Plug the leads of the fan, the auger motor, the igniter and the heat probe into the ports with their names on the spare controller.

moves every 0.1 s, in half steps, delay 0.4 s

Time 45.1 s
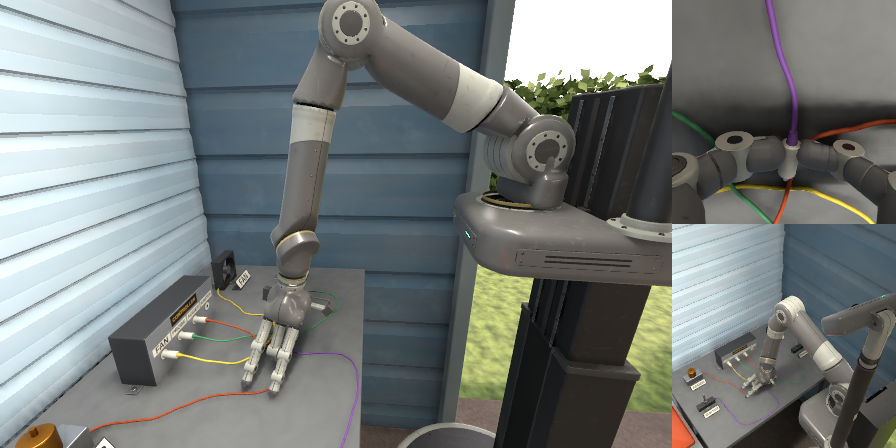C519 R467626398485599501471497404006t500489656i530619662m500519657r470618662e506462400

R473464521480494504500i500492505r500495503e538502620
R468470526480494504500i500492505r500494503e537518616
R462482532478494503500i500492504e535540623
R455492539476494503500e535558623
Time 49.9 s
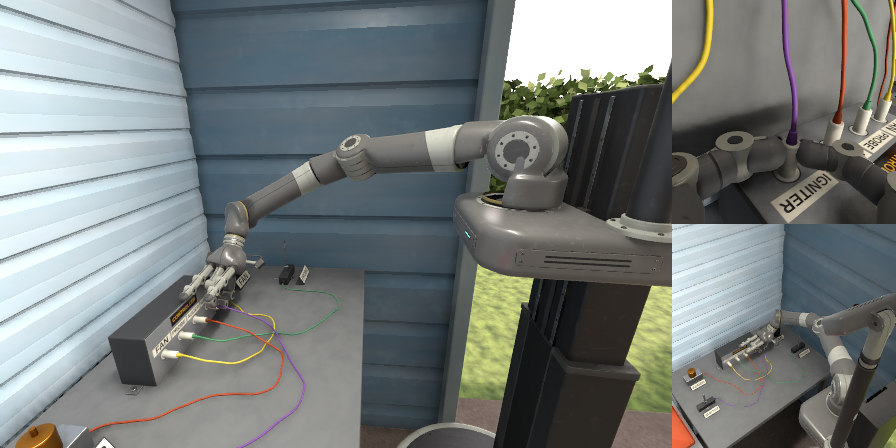C519 R416616427485574435498434425006t500489656i530626655m500519658r470622660e515522459

R499496498t500499500m500500501r500501500
R501496498t500498500m500502500
R501496496t500497500m500503500
R503496495t500496499m500504499r500499501
R505494496t500482500i500499501m500513501r500501499
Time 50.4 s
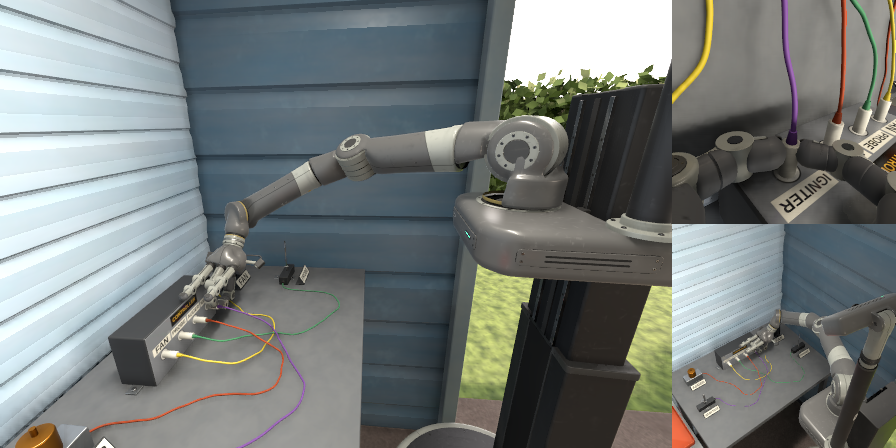C519 R416616427485574435498434425007t500489657i530626655m500519658r470622659e515522459

R509486503t500472501m500517509r500502498
R517474514t500473502m500513506
R530456522507502502500t500487502i500499501m500505501r500503497
R543442525514504504500t500498501
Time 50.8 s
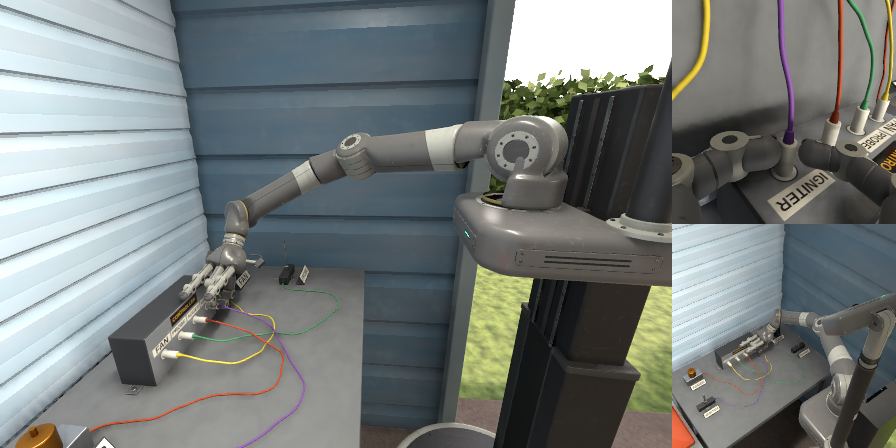C519 R417615426485574435498434425019t500482657i530626655m500524658r470622660e515520460

R548438513521506506500r500504496
R548442498525508507500
R548442492529510506500r500505496e551380510
R552440491531510507500e551382497
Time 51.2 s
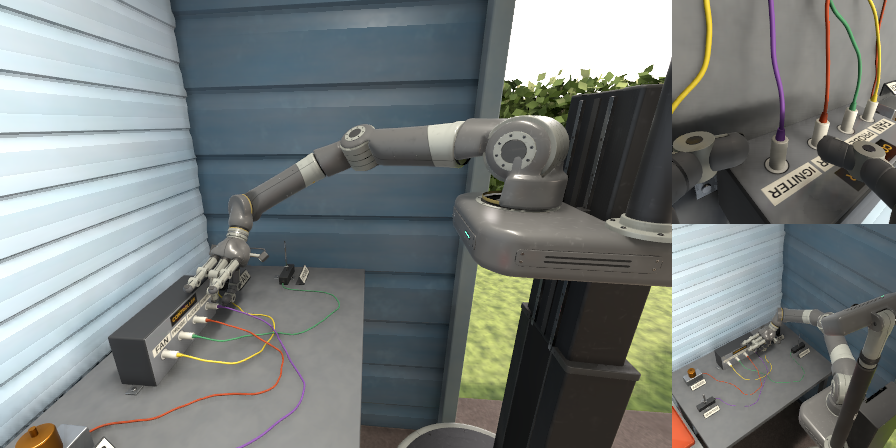C519 R422608430484577438498437423053t500459659i530625656m500536663r470621660e523507468

R555444490531508507500e544380478
R557454489529508506500r500501499e530380455
R552472493525508505500e519396446
R547498496518506503500e508428452
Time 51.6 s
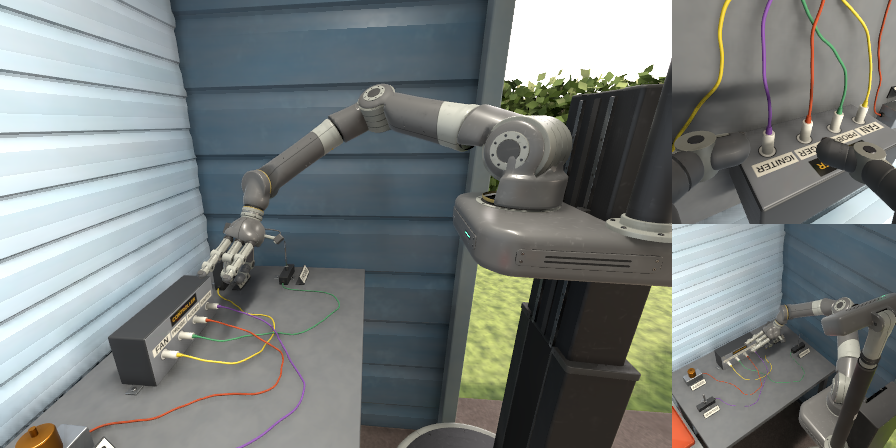C519 R432595430475586457494454411050t500462659i530625657m500535661r470623659e535480471

R533510498511504501500e500462466
R515508500504502501500
hold
hold
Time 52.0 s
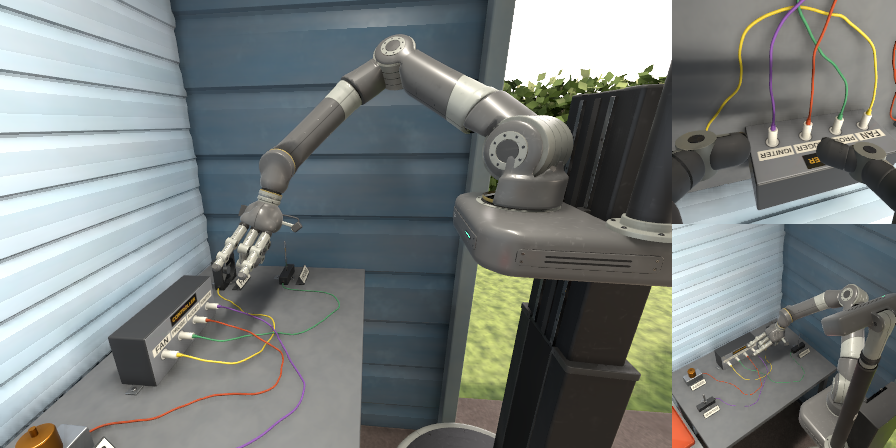C519 R445587429467592478490474404050t500462659i530625657m500535661r470625656e540458461

R500500500
hold
hold
hold
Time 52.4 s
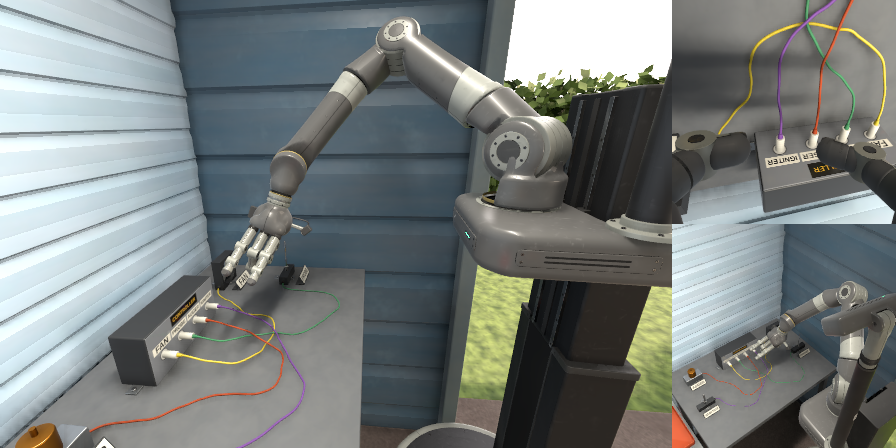C519 R447588429467592480489476404050t500462659i530625657m500535661r470625657e540456459

hold
hold
hold
hold
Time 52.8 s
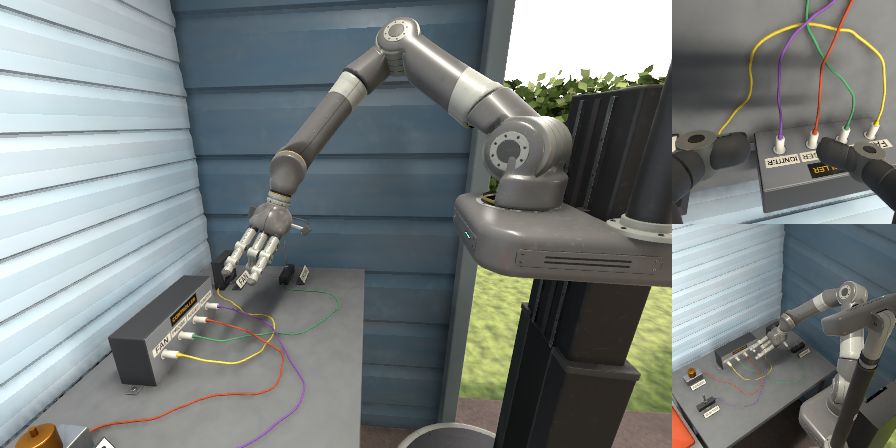C519 R447589429467592480489476404050t500462659i530625657m500535661r470625657e540456459

hold
hold
hold
hold
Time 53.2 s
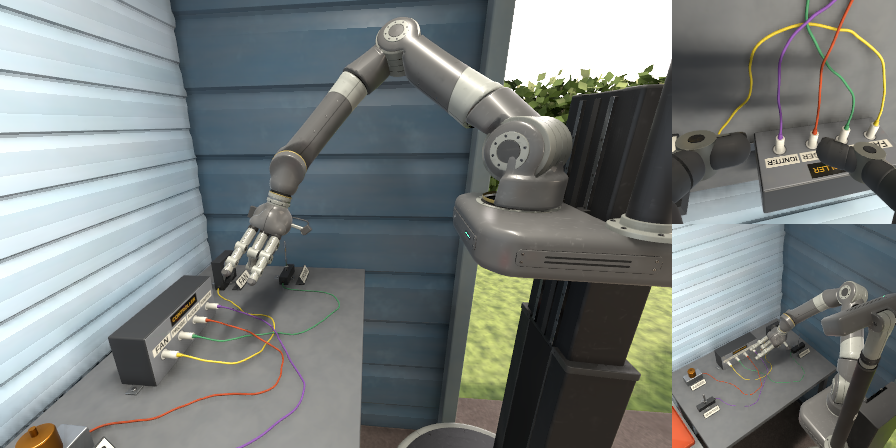C519 R447589429467592480489476404050t500462659i530625657m500535661r470625657e540457459

done
